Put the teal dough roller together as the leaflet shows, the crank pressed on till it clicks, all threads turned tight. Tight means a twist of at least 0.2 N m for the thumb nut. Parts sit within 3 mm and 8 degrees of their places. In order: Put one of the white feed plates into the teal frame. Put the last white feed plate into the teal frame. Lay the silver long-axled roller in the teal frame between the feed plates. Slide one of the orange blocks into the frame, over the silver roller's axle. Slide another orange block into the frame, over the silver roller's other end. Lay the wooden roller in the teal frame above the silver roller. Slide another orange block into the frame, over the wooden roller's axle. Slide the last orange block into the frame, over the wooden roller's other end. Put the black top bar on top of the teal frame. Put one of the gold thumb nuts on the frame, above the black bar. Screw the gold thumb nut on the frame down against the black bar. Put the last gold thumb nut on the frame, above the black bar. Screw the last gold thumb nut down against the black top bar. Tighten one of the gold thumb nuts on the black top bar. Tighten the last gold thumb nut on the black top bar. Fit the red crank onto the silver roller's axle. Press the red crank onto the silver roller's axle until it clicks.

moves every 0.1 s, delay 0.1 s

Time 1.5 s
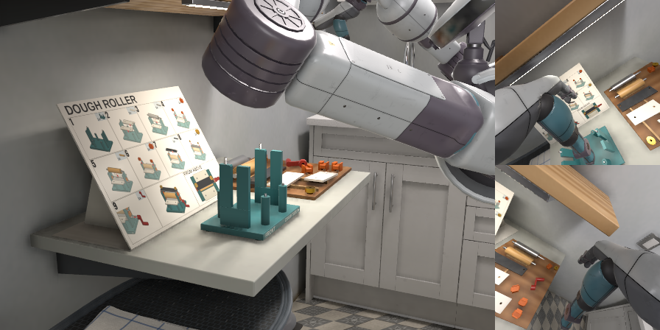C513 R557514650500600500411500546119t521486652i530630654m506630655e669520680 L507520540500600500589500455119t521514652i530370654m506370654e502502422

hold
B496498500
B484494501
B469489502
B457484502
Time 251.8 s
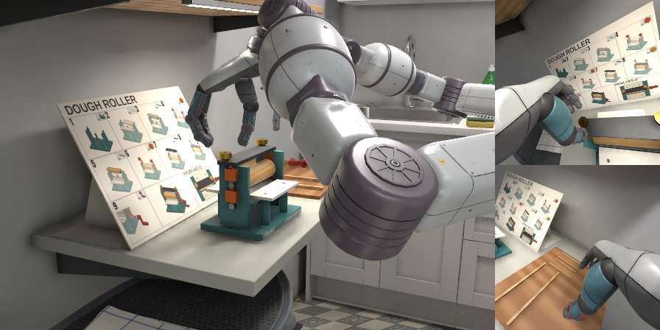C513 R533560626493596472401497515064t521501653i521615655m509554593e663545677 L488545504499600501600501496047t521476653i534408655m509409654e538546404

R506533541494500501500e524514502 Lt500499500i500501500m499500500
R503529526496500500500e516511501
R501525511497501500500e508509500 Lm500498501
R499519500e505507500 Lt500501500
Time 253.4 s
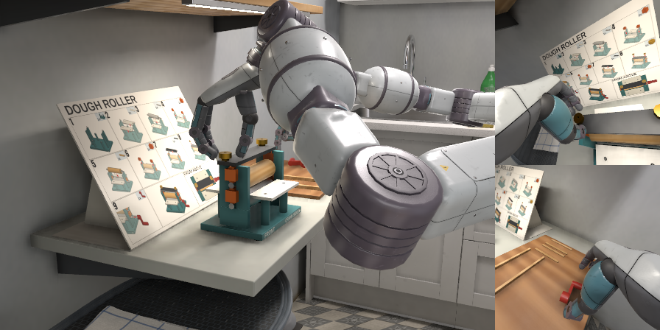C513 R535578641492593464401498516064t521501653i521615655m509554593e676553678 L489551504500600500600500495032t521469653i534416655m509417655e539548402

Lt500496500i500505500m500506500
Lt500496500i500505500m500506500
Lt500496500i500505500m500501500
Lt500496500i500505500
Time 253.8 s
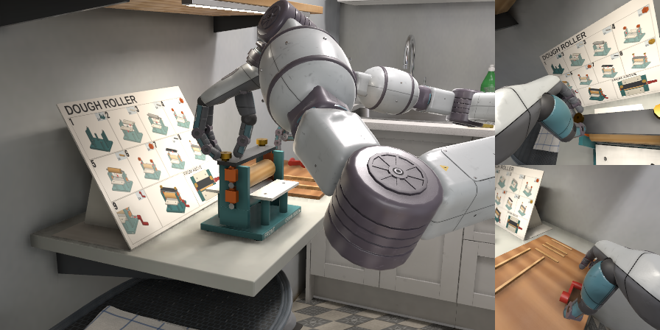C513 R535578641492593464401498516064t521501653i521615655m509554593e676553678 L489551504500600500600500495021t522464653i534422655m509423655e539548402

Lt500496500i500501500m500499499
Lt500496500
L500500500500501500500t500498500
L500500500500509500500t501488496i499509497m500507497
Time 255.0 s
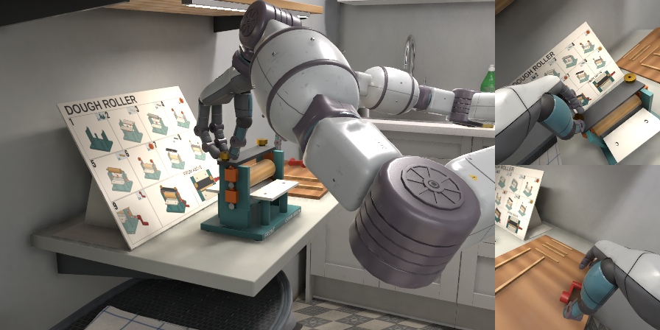C513 R535578640492593464401498516064t521501653i521615655m509554593e675554678 L489551504500600500578500438013t522459653i534426655m509424654e545549393

L500499501500523500500
L500499501501523500500e501501499
L500500501501523500500t501475491i498513495
L501500501500523500500t501472489i498515494m499512494
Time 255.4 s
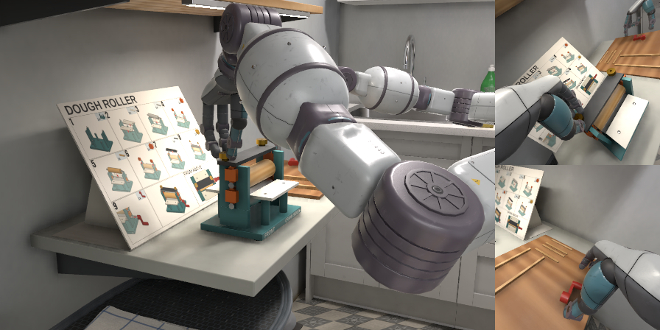C513 R535578640492593464401498516064t521501653i521615655m509554593e676553678 L489551504500600500552501415014t523459653i534426655m509425654e546550392

L501499501500522500500t501468487i497517493m499514494
L500500501500497500500t501467486i496518493
hold
hold
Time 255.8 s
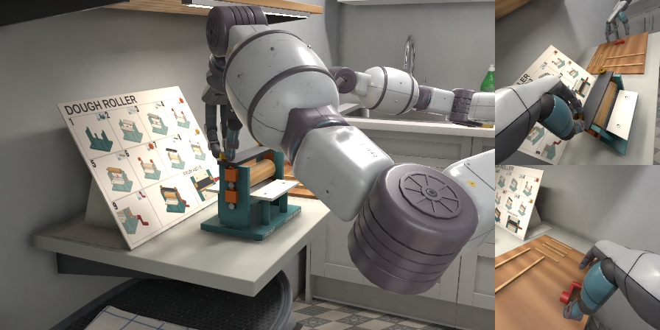C513 R535578640492593464401498516064t521501653i521615655m509554593e676553678 L489551504500600500542500409013t522459652i534426654m508425654e545551393

hold
hold
L500499501500501500500t502473490i498514495m500511495
Lt501490497i499505498m500504498
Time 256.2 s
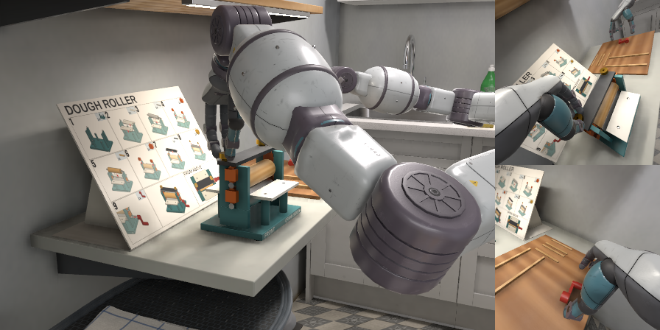C513 R535578640492593464401498516064t521501653i521615655m509554593e676553678 L489551504500600500543500410013t522459652i533426654m508425654e546551393

Lt500501500i499500500m499500500
L500499501499498500500i499499500m500499500
L500499500499497500500i500499500
L500499500500498500500t500500499i500499500m501499500
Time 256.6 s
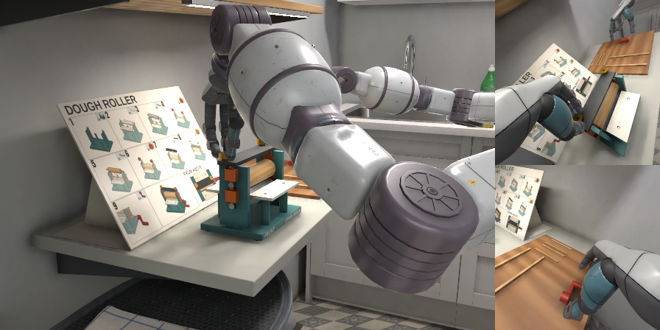C513 R535578641492593464401498516064t521501653i521615655m509554593e676553678 L489551504500600500544500410017t522462653i533425655m508424654e545551393

Lt500501500i500498500m500497500
Lt500505500i500493500m500494500
Li500492499m500493499
Li500495500m501496500
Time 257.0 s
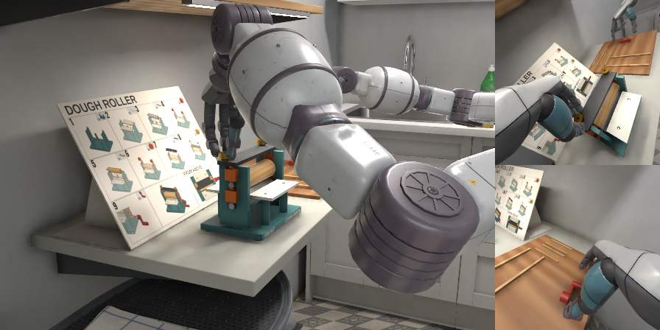C513 R535578640492593464401498516064t521501653i521615655m509554593e676553678 L489551504500600500545500411024t522465653i533420655m508420654e545551393

L500500500500496500500t500501500i500499500m501499500
L501500500500480500500
L501501499500463500500
L501500500500454500500
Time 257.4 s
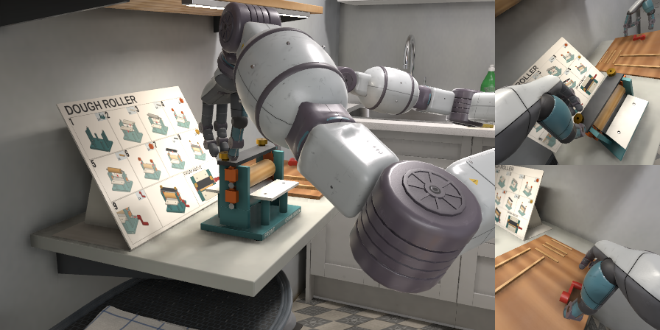C513 R535578640492593464401498516064t521501653i521615655m509554593e676553678 L489551504500600500562500421029t522467653i533417654m509417654e546550392

L501500501500453500500e491494511
L500500501499453500500
L499500500499456501500
L500500501499473501500
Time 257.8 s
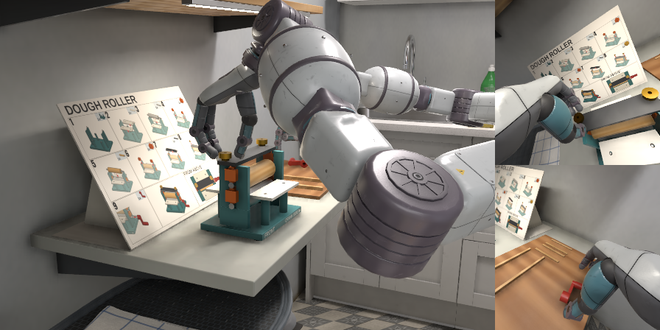C513 R535578640492593464401498516064t521501653i521615655m509554593e676553678 L489551504501600501598499480029t522467653i533418654m509417654e542548397

L500500500499490501500
hold
L500500499499500500500
hold
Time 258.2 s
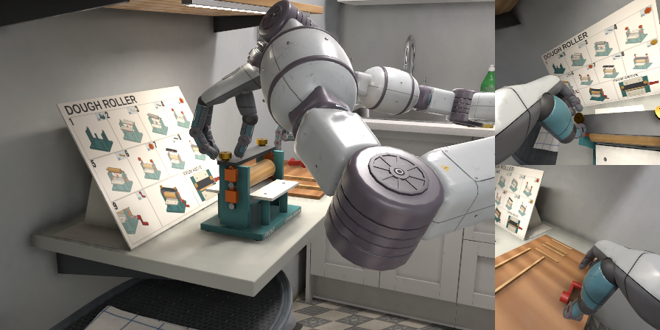C513 R535578640492593464401498516064t521501653i521615655m509554593e675553678 L489551504500600501600500496029t522467653i533418654m509417654e539548402

Lt500499500i500501500m500501500
L500500500500501500500t500496500i500504500m500504500
L500500500500502500500
L500500500500503500500t499496500i500504500m500504500
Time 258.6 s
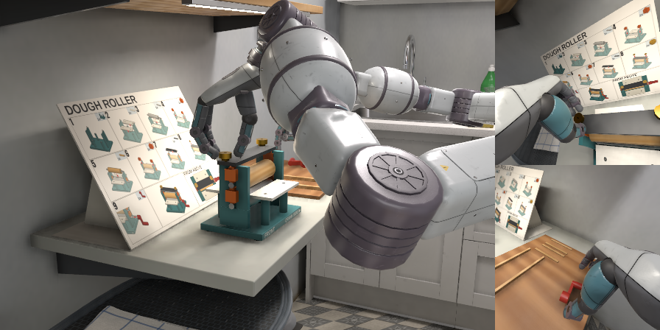C513 R535578641492593464401498516064t521501653i521615655m509554593e676553678 L489551504500600500600500495025t522465653i533420654m509420654e539548402

Lt499497500i500505500m500504500
L500500500500503500500t500497500i500499500m500504500
L501501500500506500500t500497500i500499500m500505500
L501500499500513500500t501496499i500504499m500502499e507499489
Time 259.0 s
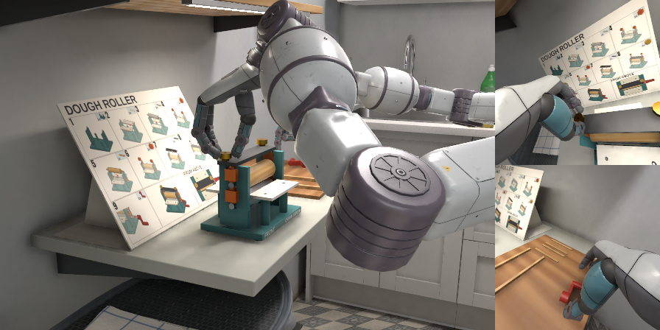C513 R535578641492593464401498516064t521501653i521615655m509554593e676553678 L489551504500600500600500490019t521462653i534421655m509423655e539548401

L500500500500521500500t502483495i499512497m499508496
L500500500501525500500t503471489i498518495m499514493
L500500500501526500500t503471488m499514493
L500500500501525499500t500478492i498512496m500510496e509500488
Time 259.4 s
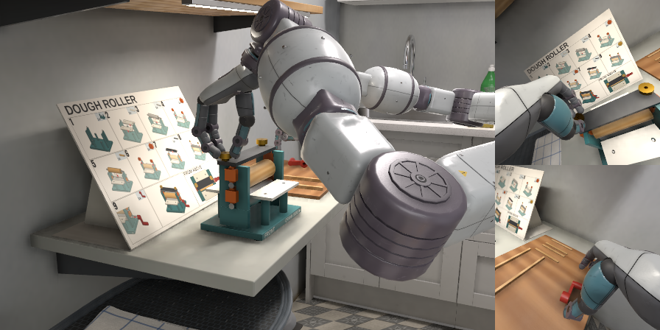C513 R535578640492593464401498516064t521501653i521615655m509554593e676553678 L489551504500600500590500456013t525458652i534424655m509426653e544549394

L501500501501525499500t498477491i497513495m500511495
L501500502501526500500t498474490i497516494m500512494
L501500502500525500500t498471487i497518493m499513493
L502500502500519500500t497471488
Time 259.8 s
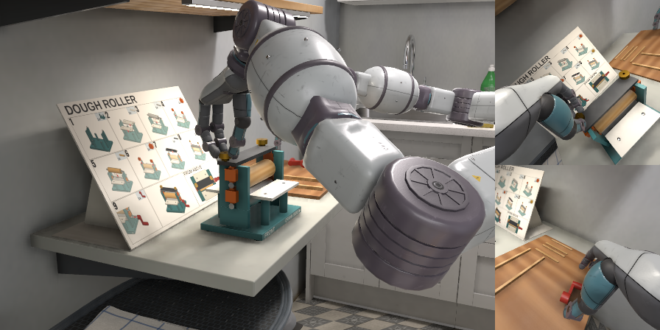C513 R535578640492593464401498516064t521501653i521615655m509554593e676553678 L488551503500600500570500429012t527457652i534423655m508426653e546549392

L502500502501513500500t495472488
L501500502501510500500m501512494
L501499501500497500500
L501499501
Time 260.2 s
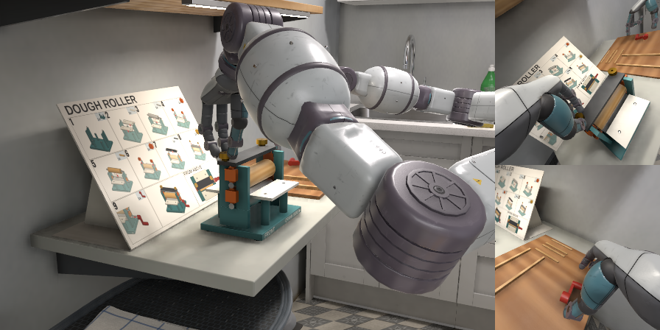C513 R535578640492593464401498516064t521501653i521615655m509554593e676553678 L488551504500600500558500418012t527457652i534423655m507427653e546550392

Lt493472488
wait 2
L502500503500501500500t495483494i498511497m500507497
L503500503500502499500t499497499i500502499m500501499
L503500503500501499500t500501500i500499500m500499500
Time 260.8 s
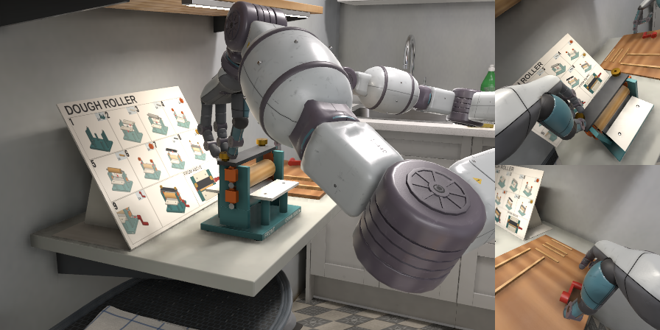C513 R535578640492593464401498516064t521501653i521615655m509554593e676553678 L488551504499600500562500422012t527457652i535423655m508427653e546550392

L503500503500499499500
L503499503500498500500i500499500m500499500
L502499503500498500500t499500500i500499500m500498500
Lt500503500i500496500m501495500
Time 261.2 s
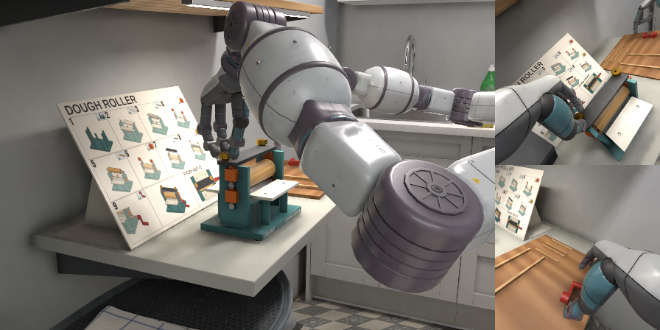C513 R535578640492593464401498516064t521501653i521615655m509554593e676553678 L489551504500600500563500422016t527460652i535422655m507426653e546550392

L502500502t497506500i499496500m501493500
Lt496507501m502493501
Lt496504501i499499500
Lm501499501
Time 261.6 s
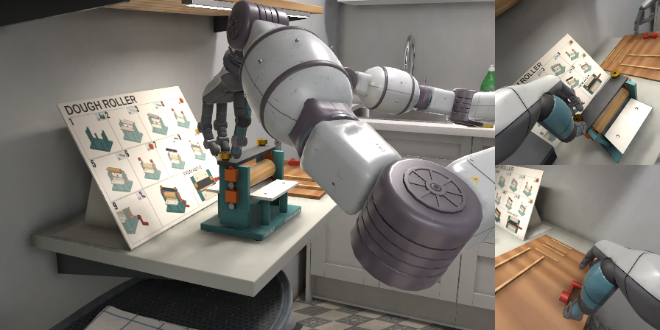C513 R535578641492593464401498516064t521501653i521615655m509554593e676553678 L489550505500600500564500423026t524465653i534418655m509418654e546550392

Lm500501500
L500500499t499500500
hold
hold
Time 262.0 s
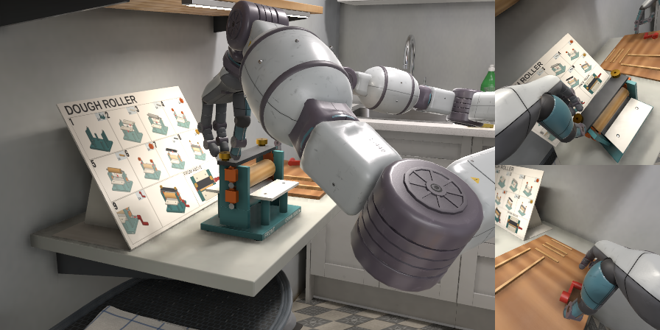C513 R535578641492593464401498516064t521501653i521615655m509554593e676553678 L489550504500600500564500423029t522466653i534418655m509417654e546550392

hold
L500490500t500503500i500497500m500497500
L501478502500498500500t500507500i500493500m500493500
L505469512500492500500t500508500i500492500m500492500
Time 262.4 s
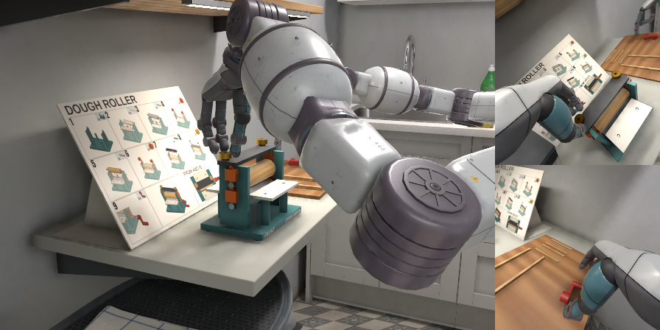C513 R535578640492593464401498516064t521501653i521615655m509554593e676553678 L489547504500600500564500423031t522468653i534416655m509416654e546550393

L511467523500485500500
L517472536500480500500e477484535
L522480546499478500500e474483544
L525490552499478501500
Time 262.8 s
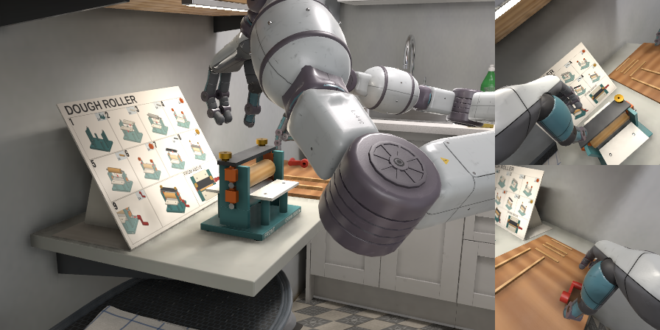C513 R535578640492593464401498516064t521501653i521615655m509554593e676553678 L496534518501600500583499444045t521475653i534409655m509409654e535543409

L525499552499479501500e478481549
L522511545500480500500e486473536
L518518535500483500500e493469522
L510521521500488500500e497478512
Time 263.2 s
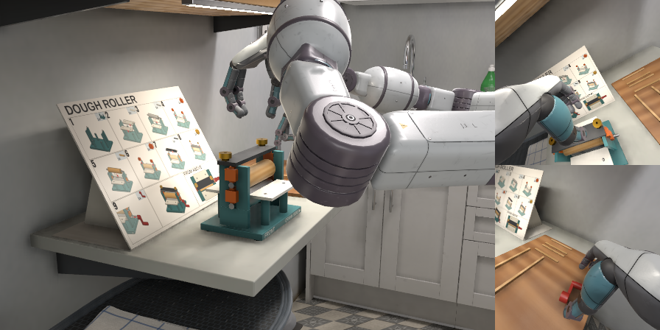C513 R535579641492593464401498516064t521501653i521615655m509554593e676553678 L505537536500600500595500468045t522475653i534409655m509409654e529535423

L504518509500492501500e499491505
L502516503e500501500
L501510501501499500500e500505499
L500506500e500505499
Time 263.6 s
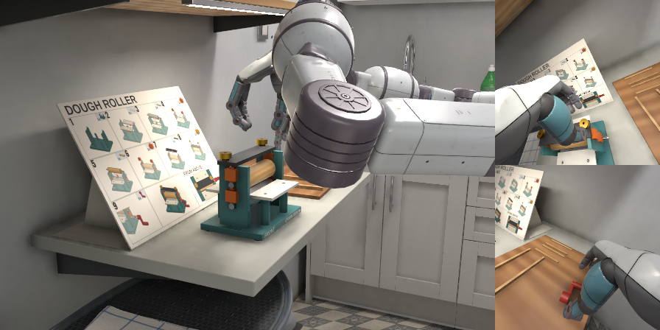C513 R535578641492593464401498516064t521501653i521615655m509554593e676553678 L507544541499600500598500478045t522475653i534409655m509409654e528530427

Le500502500
hold
hold
L502508498t500496500i500502500m500502500
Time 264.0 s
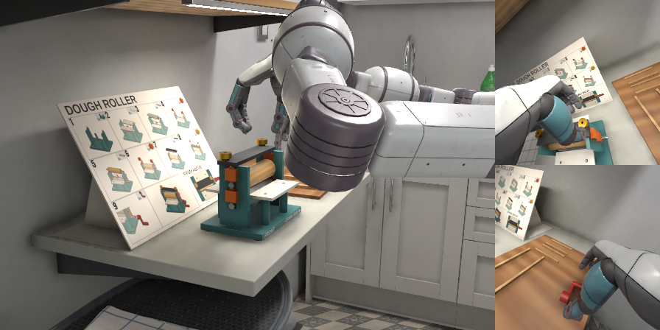C513 R535578641492593464401498516064t521501653i521615655m509554593e676553678 L507545541500600500598500478045t522475653i534409655m509409654e528531426

L503515498499501499500t500493500i500506500m500505500
L503515498
L501511499t500495500i500506500m500505500
L500506500t500496500i500506500m500505500
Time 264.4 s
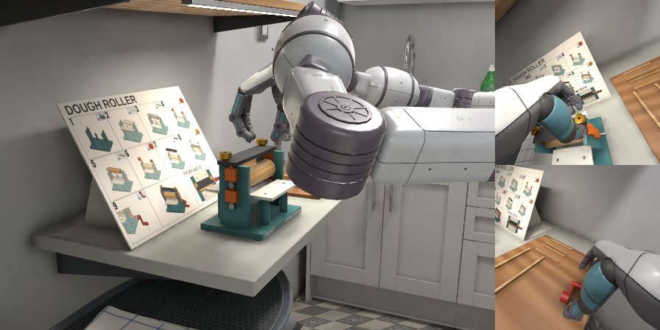C513 R535578640492593464401498516064t521501653i521615655m509554593e676553678 L508550540501600499597499477034t522468653i534414655m509414654e528533425

L500502500t500496500i500506500m500505500
Lt500496500i500506500m500505500
Lt500496500i500506500m500505500
Lt500496500i500506500m500505500
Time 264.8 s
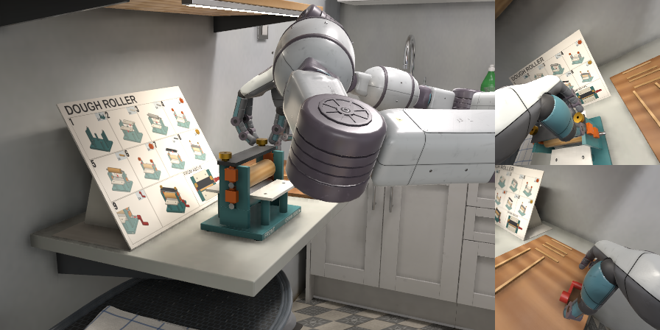C513 R535578641492593464401498516064t521501653i521615655m509554593e676553678 L508551540501600499597499478023t522464653i534421655m509420654e528534425

Lt499495500i500501500m500505500
Lt499500500i499500499m500505500
L501501500500502500500t500493498i499507498m500503499
L500501500500510500500t502481494i498514496m499508496
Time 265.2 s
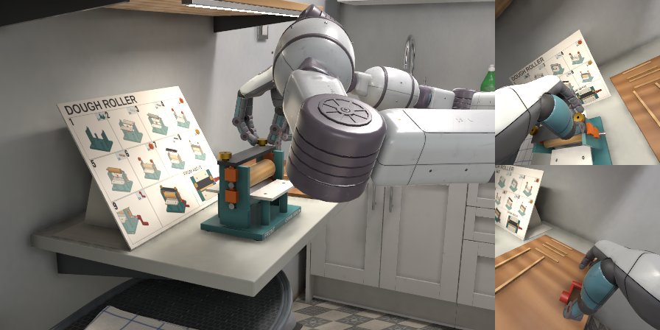C513 R535578641492593464401498516064t521501653i521615655m509554593e676553678 L508551540501600499597499477019t521462654i534422655m509423655e528534425

L500500500501518500500t503470488i497519494m499514493e506504483
L501500499501522500500t504468487i497519493m499514493
L501500500501523500500t503468487
L500499500501523500500t502471489
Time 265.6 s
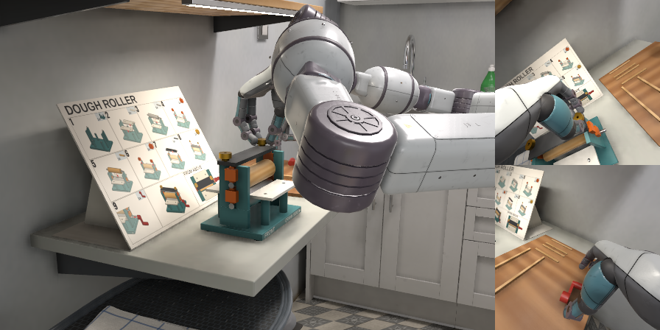C513 R535578640492593464401498516064t521501653i521615655m509554593e676553678 L508551540500600499588500452013t524458652i535425655m509426654e530536419

L500499501501523499500t499478492i496514495m500509496
L500499501500523499500t499475491i496516495m500510496e505504488
L500499501500524500500t499472489i496517494m499511495
L501499501501524500500t499469487i496520493m499513494
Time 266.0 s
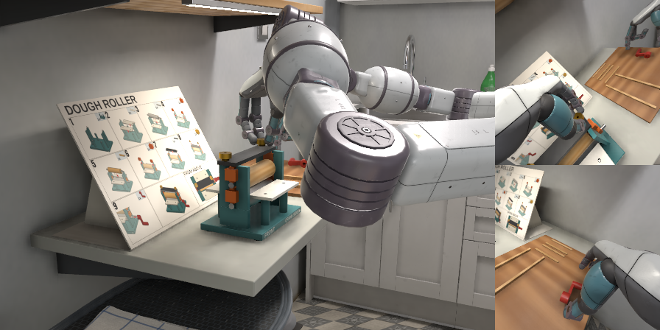C513 R535578640492593464401498516064t521501653i521615655m509554593e676553678 L507551540500600499566499425012t525458653i534425655m509427653e532539414

L501499501501522499500m500512494
L501499501500516499500t497469487
L501499501500511500500
L502499501500509500500
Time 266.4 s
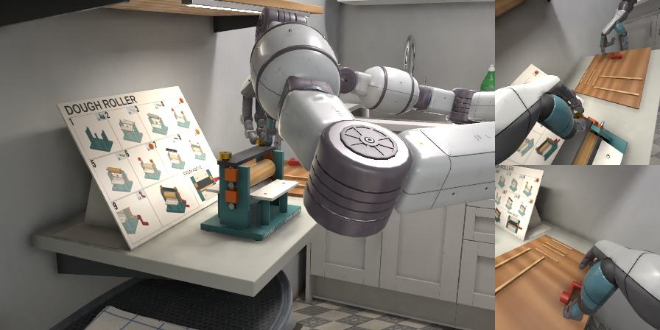C513 R535578640492593464401498516064t521501653i521615655m509554593e676553678 L507551540500600500543500410011t527458652i534424655m508428653e533541412

L501499500500497500500
Lt494469487i497520492m500510495
hold
hold
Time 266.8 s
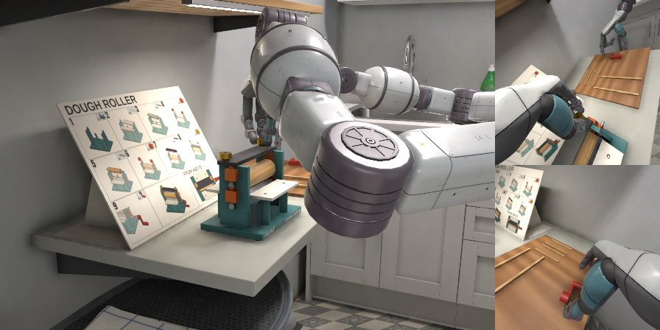C513 R535578641492593464401498516064t521501653i521615655m509554593e676553678 L507551539500600500544500410011t526458652i535425655m508428653e533542412

hold
L502498502t496482494i497511496m500506497
L502497502499502499500t500498500i500501500m500501500
L502497502499501499500t500501500i500499500m500499500
L502498502500499500500
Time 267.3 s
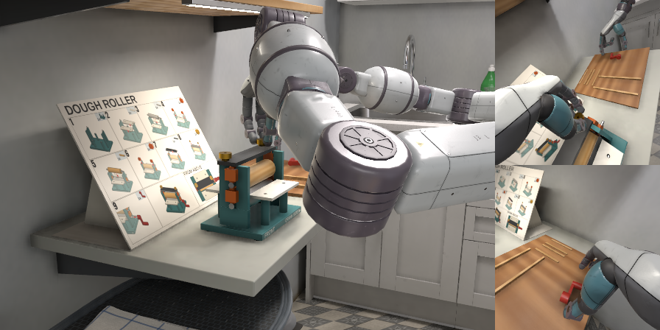C513 R535578640492593464401498516064t521501653i521615655m509554593e676553678 L507551540501600499543499410014t527460653i536424655m508427654e533542412

L503498501500498500500t499500499i500499499m500499499
L502498500500498500500i500498500m500499499
Lt500503499i500495500m500496499
Lt497506500i499494500m501493500
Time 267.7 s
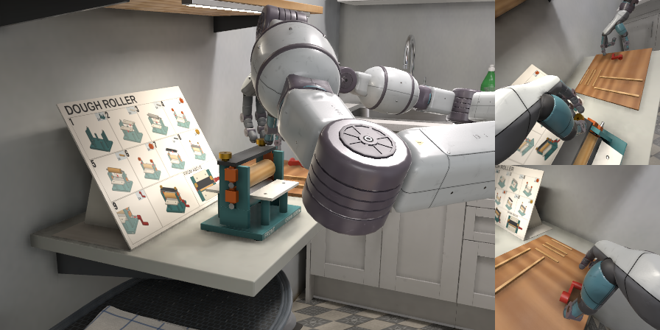C513 R535578640492593464401498516064t521501653i521615655m509554593e676553678 L507550540501600499546499411017t526461653i536423655m508424653e533541413

Lt496506501m501492501
Lt496503501i499498500
L500501499500497500500m500499501
L499502499500484500500i499500500m500501501
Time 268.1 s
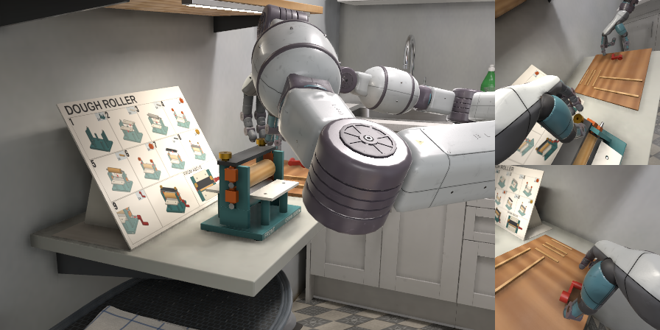C513 R535578641492593464401498516064t521501653i521615655m509554593e676553678 L508550540501600499546499411030t522467653i534418655m509416654e533541413

L499502499500469500500
L500501500500462501500m500501500e495489511
L500500500500461501500
L500500501499462501500
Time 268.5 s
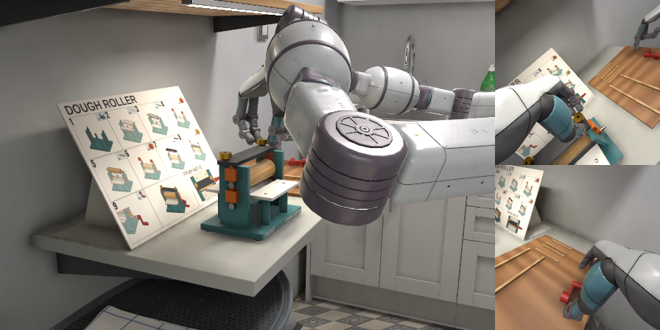C513 R535578640492593464401498516064t521501653i521615655m509554593e676553678 L507551539501600500580499440029t522467653i534418655m509417655e532539415

L500500501499464501500e490486528
L500500501499477501500
hold
Lt499500500
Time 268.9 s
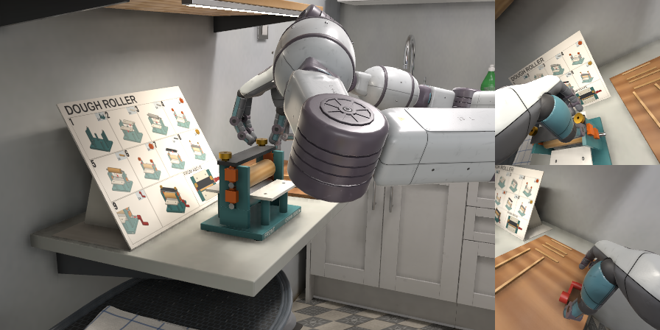C513 R535578641492593464401498516064t521501653i521615655m509554593e676552678 L507551540501600500598500478029t522467653i534418655m509417654e529534424

hold
hold
hold
L501499501
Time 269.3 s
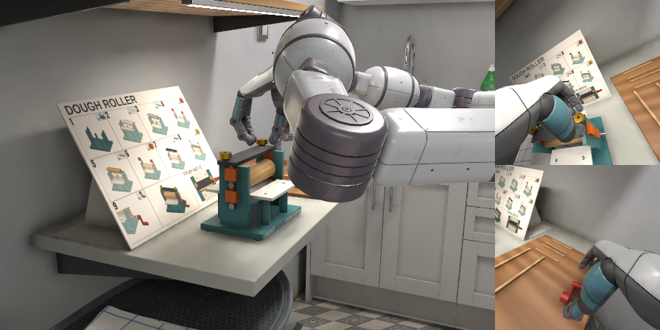C513 R535578640492593464401498516064t521501653i521615655m509554593e676553678 L507551540500600500597500478029t521467653i534418655m509417654e528534424

L501500501
L500500501
hold
hold
hold
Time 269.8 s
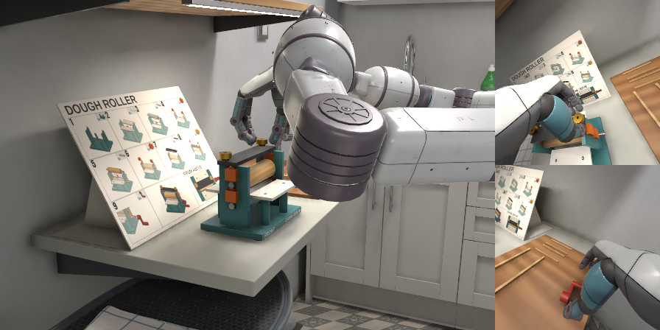C513 R535578641492593464401498516064t521501653i521615655m509554593e676553678 L507551540500600500597500478029t521467653i534418655m509417654e528534425

L500500500500501500500t500496500i500504500m500504500
L500500500500502500500t500495500i500505500m500505500
L500500500500502500500t500495500i500505500m500505500
L500500500500502500500t500495500i500505500m500505500
L500500500500503500500t500496500i500505500m500505500
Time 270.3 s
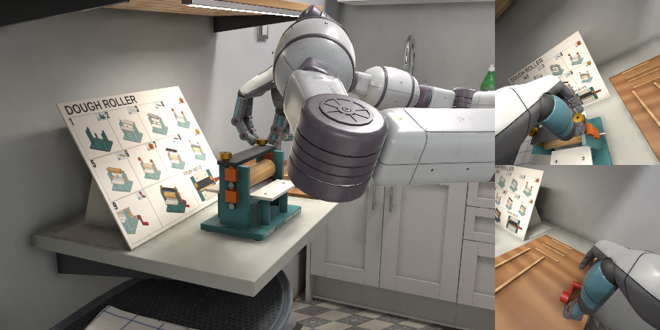C513 R535578640492593464401498516064t521501653i521615655m509554593e676553678 L507551540500600500597500476020t521462653i534422655m509422655e528534424

L500500500500505500500t500501500i500503500m500500499
L501500500500509500500t501487496i499506498m500506497
L501500500500514499500t502474490i498512495m499512494
L500500499501516499500t504464485i497517493m499517492
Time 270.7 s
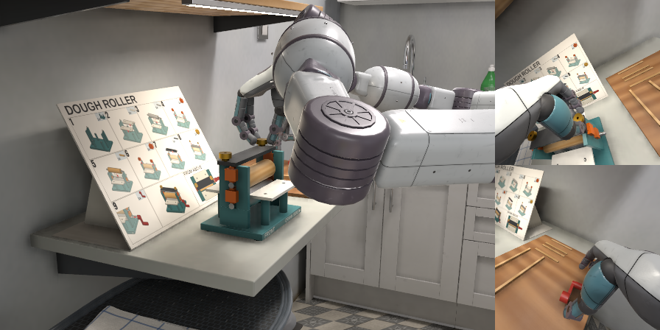C513 R535578641492593464401498516064t521501653i521615655m509554593e676553678 L507551540500600499595500468017t522461653i534425655m509423654e529535422

L500500500501516500500t502470488i497515494m499515493
L500499500501516500500t501467486i497517493m499515493
L500499501500516500500
L500499501500512500500t498468487m500514494
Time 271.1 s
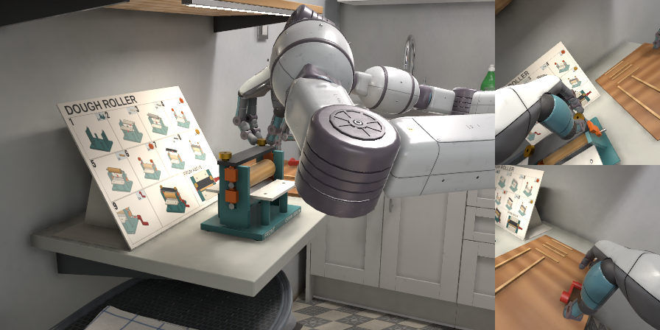C513 R535578640492593464401498516064t521501653i521615655m509554593e676553678 L507551540500600500584500446013t526459653i534424655m508426653e531538417

L500500500500499500500
hold
Lt495468486m500513494
hold
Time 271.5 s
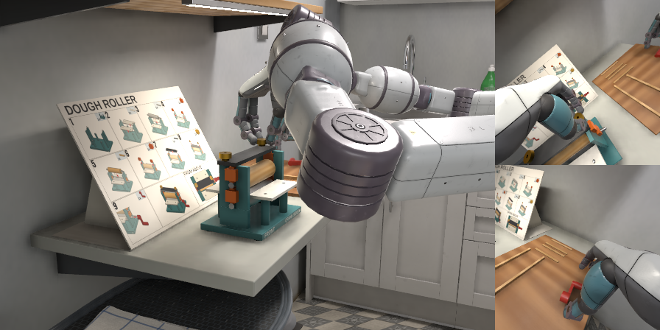C513 R535578641492593464401498516064t521501653i521615655m509554593e676553678 L507551540500600499582500442013t527459653i534424654m508426654e531538417

hold
L501499501500502500500t497471489i497516495m500512495
Lt497487496i499507498m500505498
L501498501t500501500i500500499m500501500
L501498501501499500500i500500499m500500499
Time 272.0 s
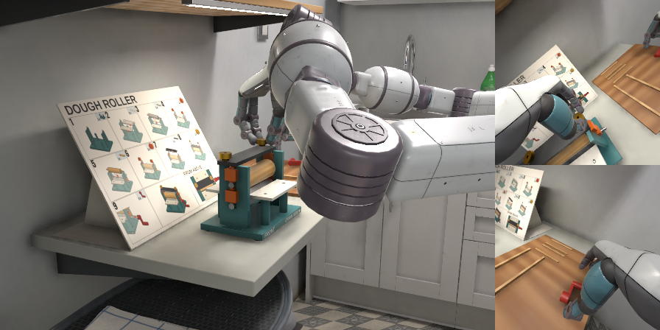C513 R535578640492593464401498516064t521501653i521615655m509554593e676553678 L507551540500600499581500442014t527459653i534424655m508426654e531538416

Li500499500m500500499
L501499501500498500500t500500499m500499499
Lt500501499i500498500m500499499
Lt499505500i500496500m500495500
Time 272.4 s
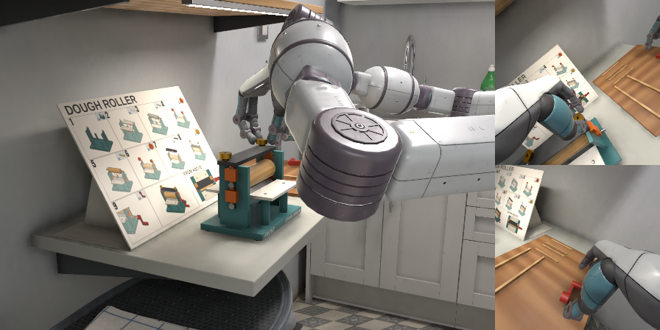C513 R535578640492593464401498516064t521501653i521615655m509554593e676553678 L508551540500600500583500444018t527461653i534422655m508423654e531538417

Lt497505501m501494500
Lt496504501i499497500m501495501
hold
Lt497500500m501500500
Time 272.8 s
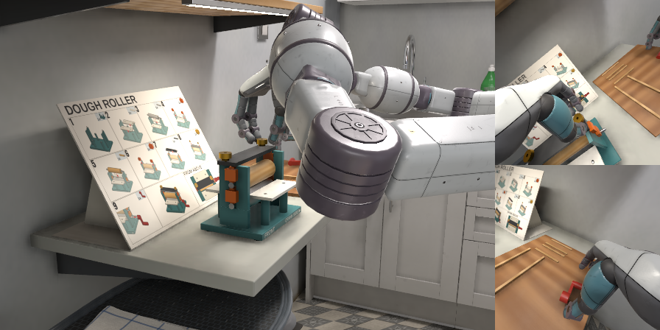C513 R535578640492593464401498516064t521501653i521615655m509554593e676553678 L508551540500600500583500444029t523466653i534418654m509417654e531538417

L500500499
Lt499500500m500501500
L500500499
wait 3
L499500500500490499500
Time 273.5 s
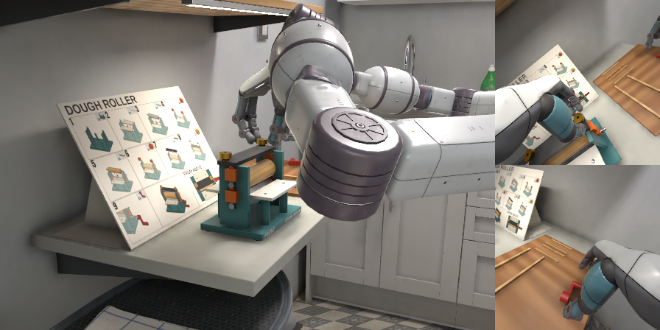C513 R535578640492593464401498516064t521501653i521615655m509554593e676553678 L508551540500600500583500444028t522466653i533418654m509418654e531538417

L499501500500479499500
L500501501500475500500
L500500502499477501500e493490519
L500500501499486501500
